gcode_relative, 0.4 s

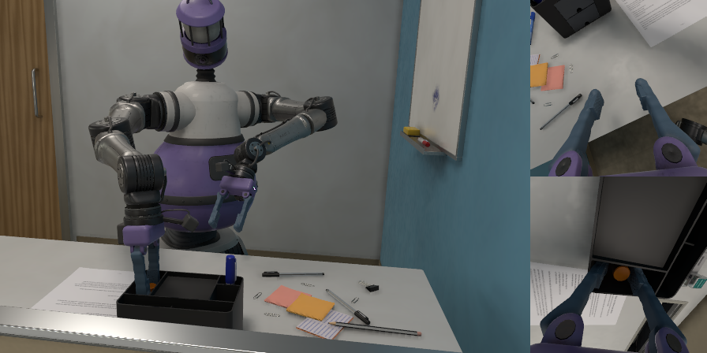R 683 -487 832, 16 -2 -99, 72 -68 13, 32. L 501 -207 853, 35 -57 -74, -86 -51 -1, 52. Camera 1407 -783 1218, -77 59 -22, 60 80 3

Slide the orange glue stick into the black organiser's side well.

T1 G91 G1 X0.9 Y-0.8 Z1.4
